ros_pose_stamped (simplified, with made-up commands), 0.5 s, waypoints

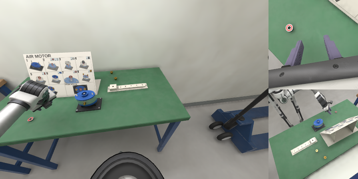R 670 436 101, 37 48 -80, 79 -62 0, 48. Camera 252 -13 544, 72 -12 -69, -16 -99 0
pose: {position: {x: 0.6704, y: 0.4365, z: 0.1007}, orientation: {x: -0.853, y: -0.414, z: -0.285, w: 0.141}}
gripper: {position: 0.0478}

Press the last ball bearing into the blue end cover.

pose: {position: {x: 0.6489, y: 0.5509, z: 0.0393}, orientation: {x: -0.849, y: -0.425, z: -0.280, w: 0.142}}
